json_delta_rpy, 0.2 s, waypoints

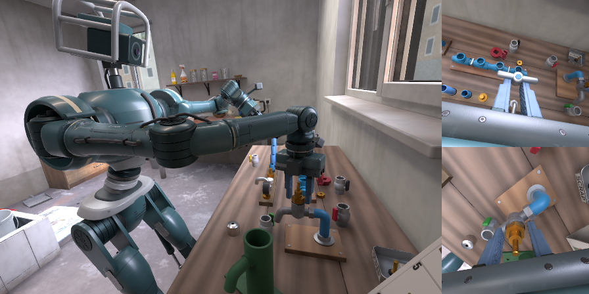R 586 -16 925, 0 -2 -100, 93 -36 0, 40. L 476 265 1063, 71 3 -71, 4 -100 0, 16. Base. Camera 579 -536 1222, -35 89 -28, 94 34 -9

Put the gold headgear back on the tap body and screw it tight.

{"right": {"position": {"x": -1.0, "y": -0.1, "z": 1.0}, "rotation": {"roll": 0.1, "pitch": 0.5, "yaw": 27.5}}, "left": {"position": {"x": -0.1, "y": 0.0, "z": 0.1}, "grip": 0.00}}
